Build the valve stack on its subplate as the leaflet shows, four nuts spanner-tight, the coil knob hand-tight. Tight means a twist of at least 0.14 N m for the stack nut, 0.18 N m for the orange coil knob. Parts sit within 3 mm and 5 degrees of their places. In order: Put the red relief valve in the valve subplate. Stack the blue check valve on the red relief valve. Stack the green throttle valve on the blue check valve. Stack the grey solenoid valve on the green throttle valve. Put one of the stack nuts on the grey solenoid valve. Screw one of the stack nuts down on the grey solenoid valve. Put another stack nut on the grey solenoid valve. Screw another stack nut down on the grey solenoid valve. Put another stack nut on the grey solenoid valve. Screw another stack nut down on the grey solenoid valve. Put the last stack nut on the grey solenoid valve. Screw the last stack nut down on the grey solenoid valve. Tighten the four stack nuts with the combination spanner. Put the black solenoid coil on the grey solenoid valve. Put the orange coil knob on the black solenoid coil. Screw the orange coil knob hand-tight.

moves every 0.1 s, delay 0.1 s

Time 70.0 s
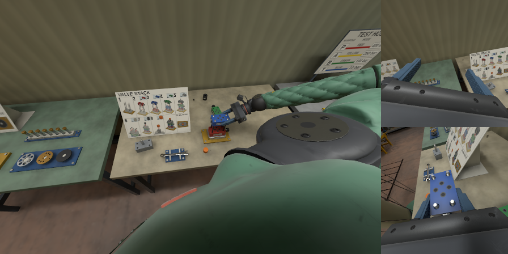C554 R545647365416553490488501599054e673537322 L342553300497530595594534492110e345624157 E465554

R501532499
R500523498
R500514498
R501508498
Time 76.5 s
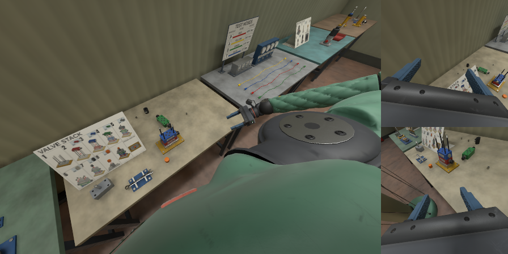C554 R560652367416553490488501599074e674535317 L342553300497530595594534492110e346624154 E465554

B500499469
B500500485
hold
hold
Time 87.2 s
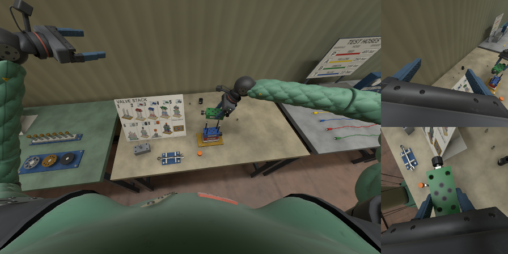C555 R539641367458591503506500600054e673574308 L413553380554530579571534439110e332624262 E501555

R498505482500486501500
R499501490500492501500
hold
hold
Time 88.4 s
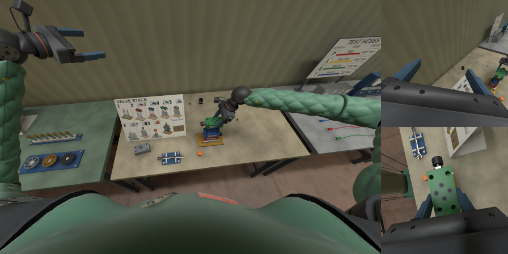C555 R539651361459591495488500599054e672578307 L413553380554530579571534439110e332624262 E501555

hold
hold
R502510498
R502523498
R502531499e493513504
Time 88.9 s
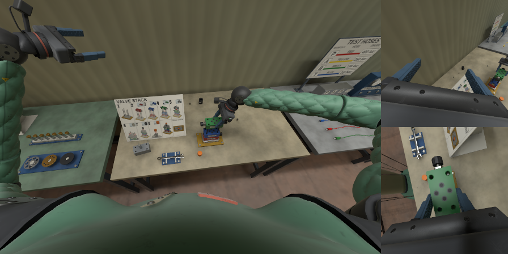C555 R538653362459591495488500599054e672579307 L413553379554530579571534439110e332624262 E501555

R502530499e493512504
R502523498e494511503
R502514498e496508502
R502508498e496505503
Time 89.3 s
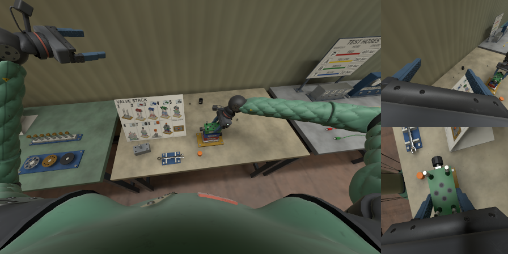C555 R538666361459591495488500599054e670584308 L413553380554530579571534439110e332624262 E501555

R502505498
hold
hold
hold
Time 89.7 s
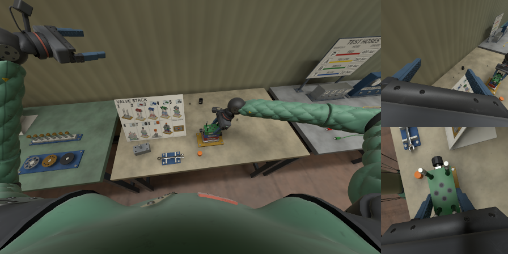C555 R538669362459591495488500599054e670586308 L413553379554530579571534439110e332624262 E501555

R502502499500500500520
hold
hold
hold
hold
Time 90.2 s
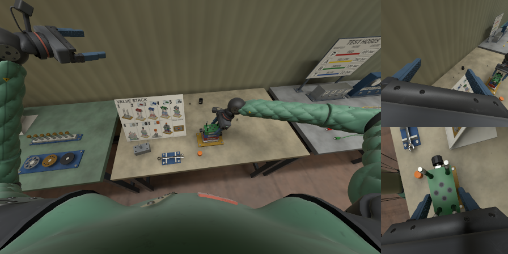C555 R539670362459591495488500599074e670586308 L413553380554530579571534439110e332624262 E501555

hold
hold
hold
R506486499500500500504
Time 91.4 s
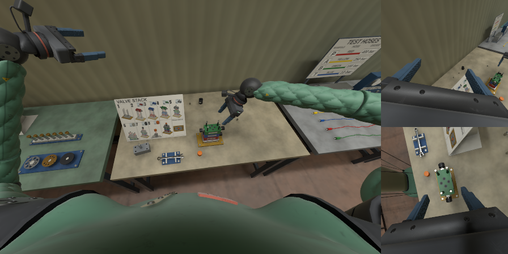C555 R546638362459591495488500599078e677572302 L413553380554530579571534439110e332624262 E501555

R501475499
R500487499
hold
hold
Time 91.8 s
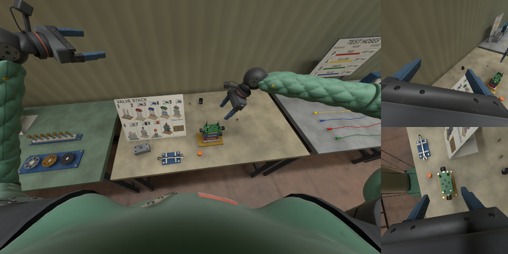C555 R546630362459591495488500599078e678568302 L413553380554530579571534439110e332624262 E501555

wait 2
R500499498
R497500498500500501500
R492501498499499502500
R488502498499498503500e492501512
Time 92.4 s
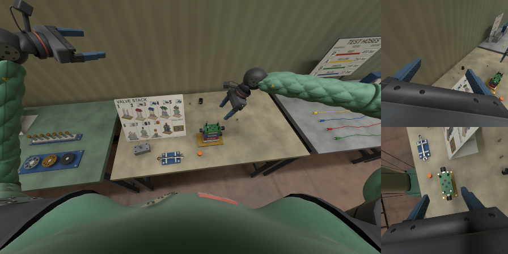C555 R545630362458591495488500599078e678568302 L413553380554530579571534439110e332624262 E501555

R484503498498497503500e491501515
R480504497498497504500e487503518
R474506496497497505500e485505521
R471506496497496506500e484505522
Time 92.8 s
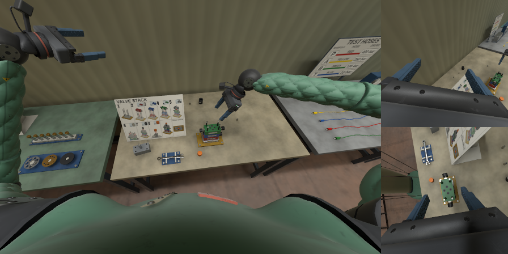C555 R538632362454589491484502599078e674569307 L413553380554530579571534439110e332624262 E501555

R468507495497496506500e482505524
R465508493497496507500e480505525
R463508492496496507500e477505527
R460508492496495508500e472505530
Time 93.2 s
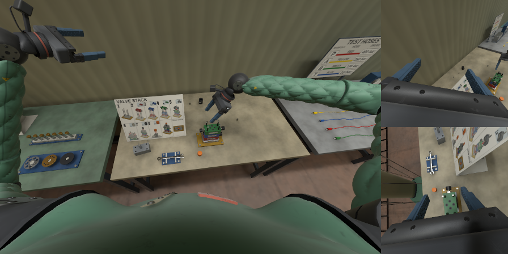C555 R525635360448584484479505598078e667570317 L413553380554530579571534439110e332624262 E501555

R457509492496495508500e471504531
R456511491495496508500e468506531
R456511490495497508500e465505531
R455511488496497507500e464503531
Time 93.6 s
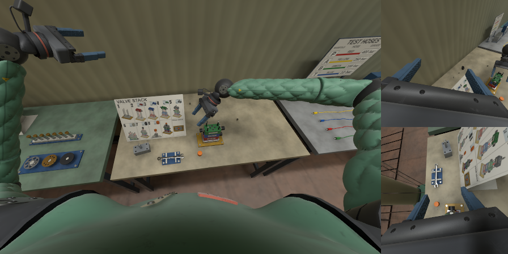C555 R507640357440576475471509595078e656571329 L413553380554530579571534439110e332624262 E501555

R455511488496497507500e463503530
R454512488496498507500e459504530
R456514489497498506500e457503529
R455516488497499505500e456503528
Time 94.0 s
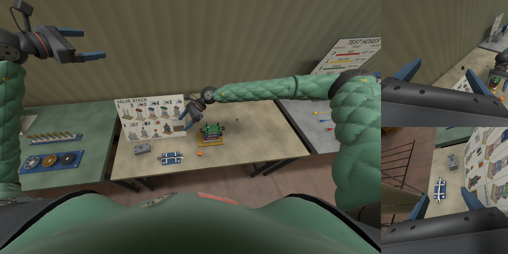C555 R487645353434568467466512593078e641571341 L414553379554530579571534439110e332624262 E501555

R456516488497499505500e455503526
R459517488498500504500e454501524
R461518488499501503500e455500522
R462519489500501503500e452499521
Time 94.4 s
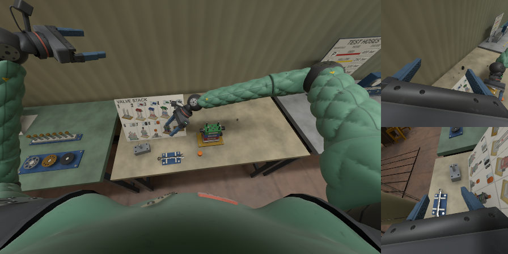C555 R469653348430562463464514592078e623571352 L414553379554530579571534439110e332624262 E501555

R465519490500501502500e453501518
R467519492501501501500e454500516
R469521491501502501500e453501514
R472520493502502500500e455499512
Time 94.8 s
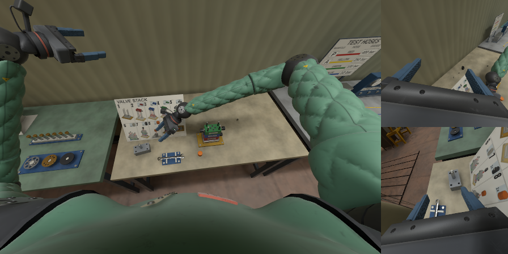C555 R451663344428560464465513593078e599568362 L414553379554530579571534439110e333623262 E501555

R475519494503502499500e460501509
R477519495503502499500e459500508
R480519495504502499500e462501506
R481518497504502499500e463500505
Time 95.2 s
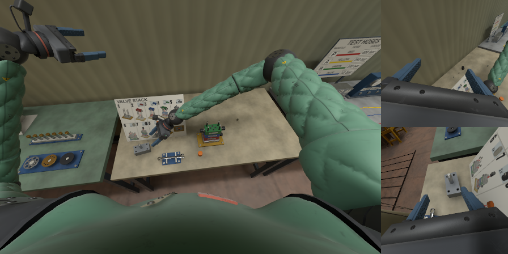C555 R441672342428561468467510594078e583566365 L414553379554530579571534439110e333623262 E501555

R484516498504502499500e465499504
R486515499504502499500e469501502
R488514499504502499500e472502501
R490511499504501499500
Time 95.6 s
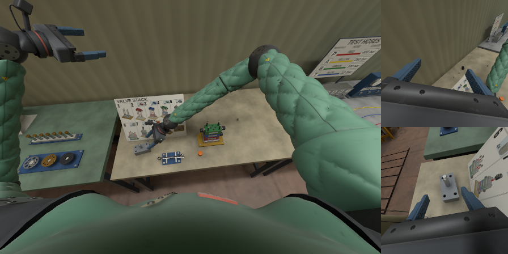C555 R434679341428564473470506595078e573564367 L414553379554530579571534439110e333623262 E501555

R493510500504501499500
R494507500503501499500
R495507499502501499500
R496504499502501499500
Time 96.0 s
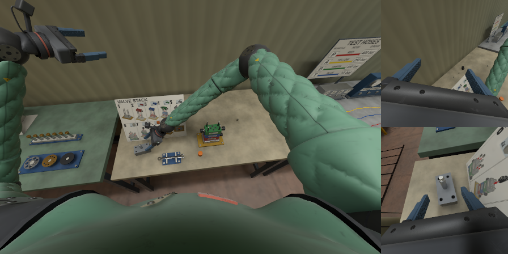C555 R431684342428566477471502596078e564564367 L415553379554530579571534439110e333624262 E501555

R498501500
R500500500
hold
hold
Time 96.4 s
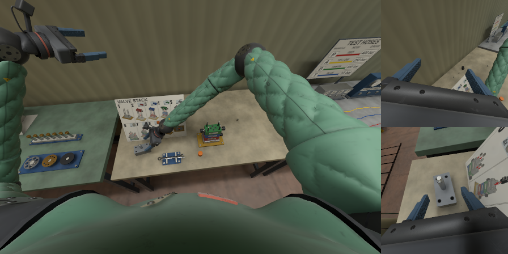C555 R429686342429567479472500596078e561563367 L415553379554530579571534439110e333624262 E501555

hold
hold
R497510497
R494521496500499500500
R492525494500498500500
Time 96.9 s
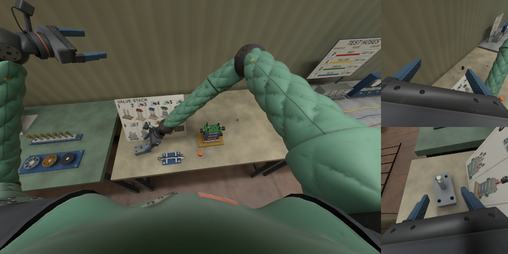C555 R429687342429567479472500596078e560564367 L415553379554530579571534439110e333624262 E501555

R493522496
R495517496
R497511497
R498504499
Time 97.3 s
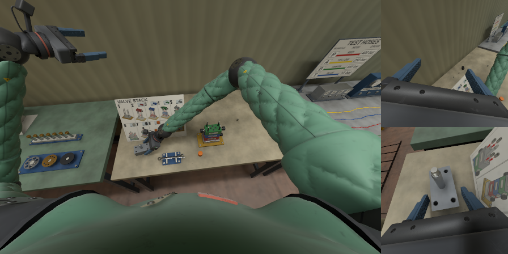C555 R426697340429567478470501595078e557575365 L415553379554530579571534439110e333624262 E501555

R500501499
hold
hold
R501498499500500500460
R501498499500500500460
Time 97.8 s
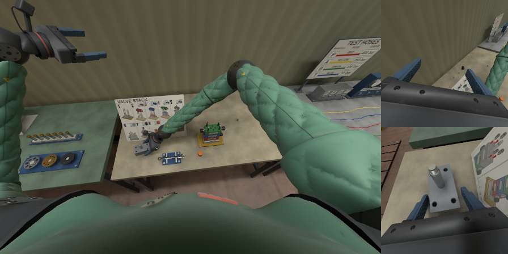C555 R425699340429567478471500596078e557577365 L415553379554530579571534439110e333624262 E501555

R500498499501500500460
R500498499501500500460
R500498499500500500490
R500498499500500500490
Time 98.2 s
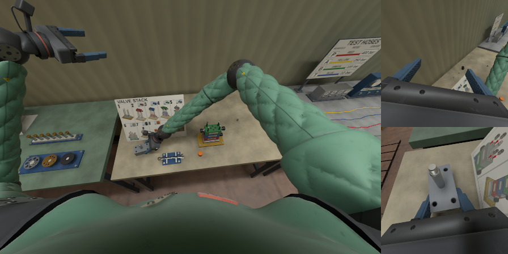C555 R425699340429567478470500596054e556576365 L415553379554530579571534439110e333624262 E501555

R500498499500500500490
hold
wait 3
R502485499500501500500
R504471500500503500500
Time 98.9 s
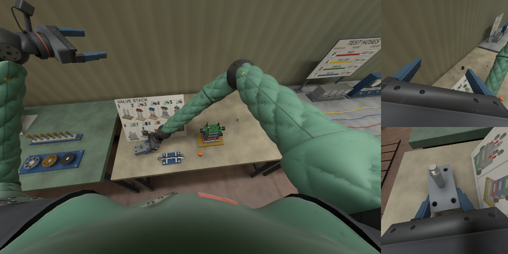C555 R425699340429567478470500596054e556576365 L415553379554530579571534439110e333624262 E501555

R509455503500509501500
R518445505500516502500e509445506
R525439507500523502500e509440503 Le502502503
R529440508499526502500e507440500 Le502503502
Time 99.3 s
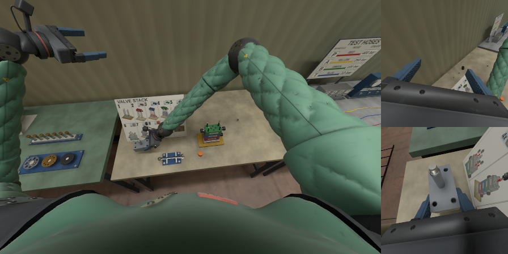C555 R431681342427568492488500599054e555547367 L415553379554530579571534439110e334623262 E501555

R530440509500527502500e506438496
R530440510500528501500e507441493
R530442509500528501500e508449491
R530444509500527502500e508454489
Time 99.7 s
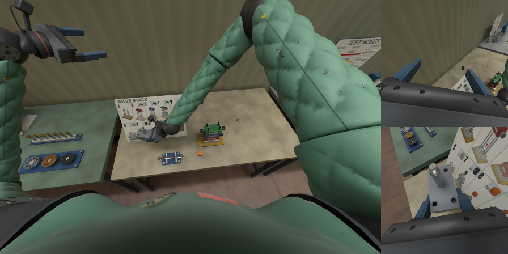C555 R442661346429568518524500597054e556526365 L415553379554530579571534439110e333624262 E501555

R531451508500527502500e509462490
R532456509501528501500
R533465508501528501500
R532474508501527502500
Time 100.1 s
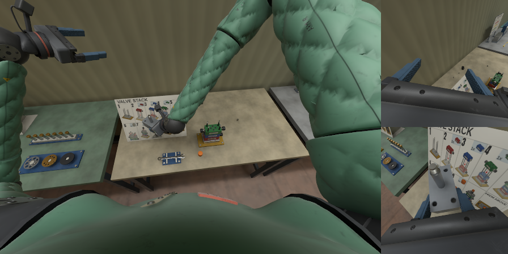C555 R457640351445568548565499576054e559504360 L415553379554530579571534439110e333624262 E501555

R533483508501527502500
R533490508501527501500
R533494507501527501500
R533495506502528501500e499512503
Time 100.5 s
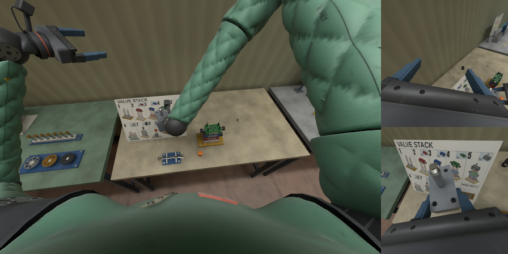C555 R469635354465568564587500549054e561503360 L415553379554530579571534439110e333624262 E501555

R534496505502528501500e502513504
R534497504501527501500e505514504
R534496505501527501500e508515504
R535496505502528500500e507515504
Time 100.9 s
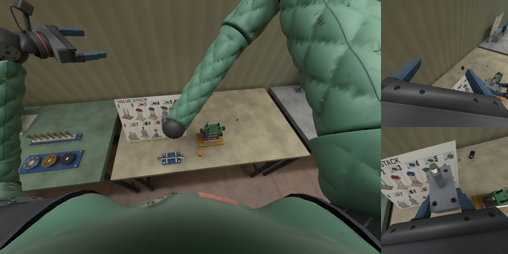C555 R483635357493568573600500510054e563507361 L415553379554530579571534439110e333624262 E501555

R535497504502528500500e509516504
R535497503501529500500e512516504
R534496502501528500500e516515504
R533496502502527500500e516515503
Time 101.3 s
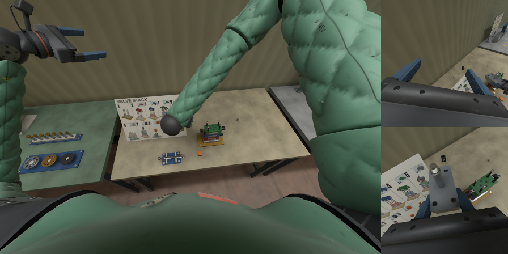C555 R498634359524568569595499468054e568513363 L415553379554530579571534439110e333624262 E501555

R534496502502528500500e517515502
R533496501501528500500e521515502
R533497501501528500500e522515501
R534498501501528500500e524515500
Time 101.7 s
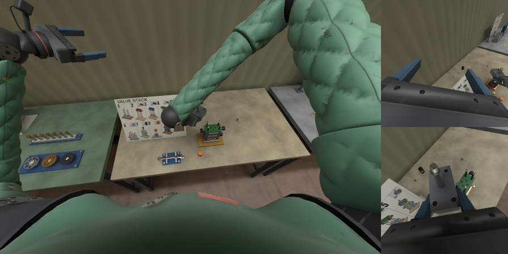C555 R512634360549568555575499433054e577518364 L414553379554530579571534439110e333624262 E501555

R533500501501528499500e524516500
R532503500501528499500e522518499
R531512500501528499500e522523500
R528518500501526499500e519527500
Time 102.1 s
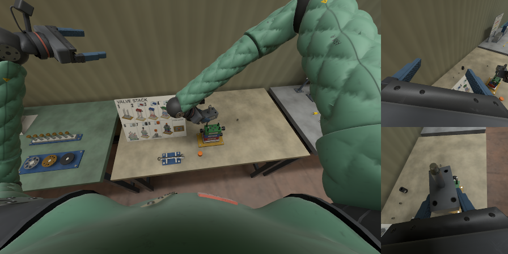C555 R525636360567568530542499409054e589524363 L414553379554530579571534439110e333624262 E501555

R521519500501519499500e512524501
R514517499501513499500e505522501
R507507499501506499500e499513501
R502501498e494505502
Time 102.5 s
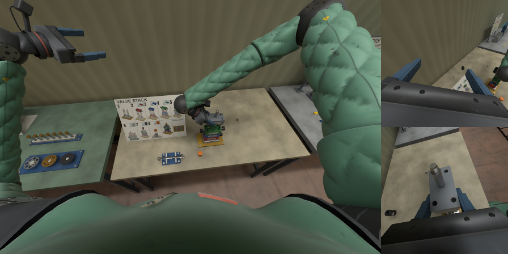C555 R534644360573568510514500401054e597533362 L414553379554530579571534439110e333624261 E501555

hold
hold
R501497499500500498500
hold
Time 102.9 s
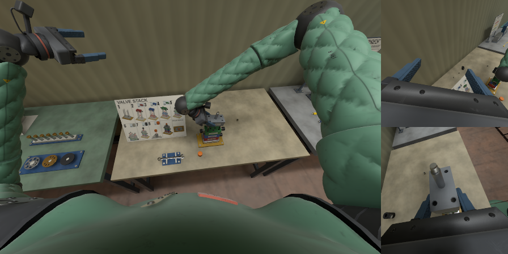C555 R535647360573568509512500401054e597535363 L414554379554530579571534439110e333625261 E501555

R500498499501500496500
R500502499502500491500
R500505498502500490500
R500507499
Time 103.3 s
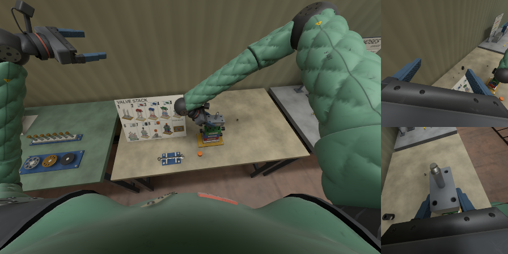C555 R535648360578562509512500401054e591537364 L414554379554530579571534439110e333624261 E501555

R500507499
R501506498
R501503498
hold
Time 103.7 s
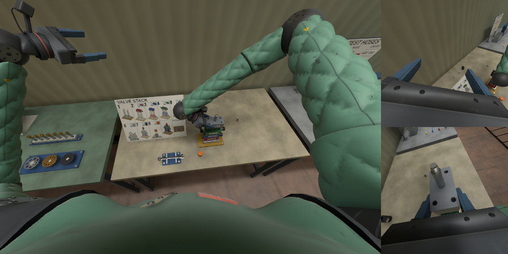C555 R535653360579560510512501401054e590541365 L414554379554530579571534439110e333624261 E501555

R500496499500500498500
hold
R500496499
R500502499
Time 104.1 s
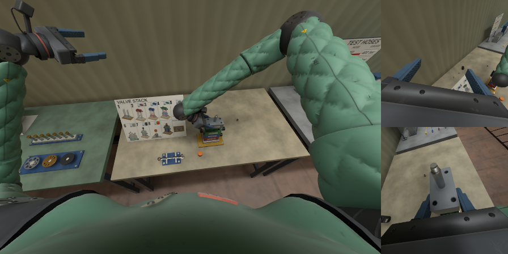C555 R535653360579560510512500401054e590541365 L414554379554530579571534439110e333624261 E501555

R501512499
R500516499
R500513499
R500508499
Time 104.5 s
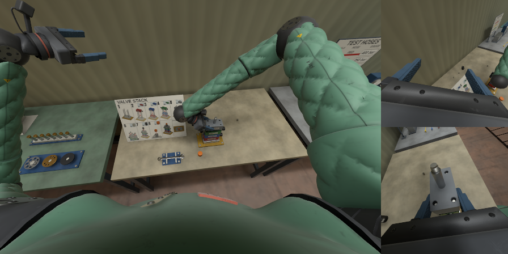C555 R535658361579560510512500401054e589545365 L414554379554530579571534439110e333624261 E501555

R501505499
R501502499501500499500
hold
R501500499
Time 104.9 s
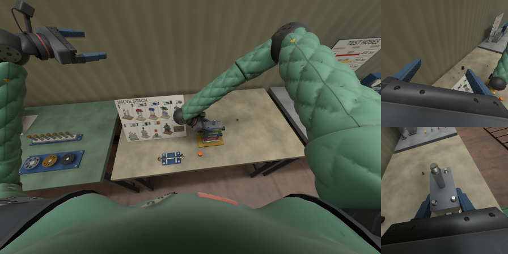C555 R535662361581558510512500401054e586548366 L414554379554530579571534439110e333624261 E501555

hold
hold
R502502499501500503520
Re500500500 Le500501502
hold
